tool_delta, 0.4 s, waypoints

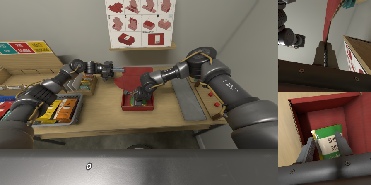R -43 604 363, -32 89 32, -1 -34 94, 47. L -108 409 484, 100 7 1, -1 0 100, 4. Base. Head 0 54. Camera 1534, 0 81 59, 100 0 0

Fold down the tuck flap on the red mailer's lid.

R500500500500500500494 L503486500498501533497 B500500500
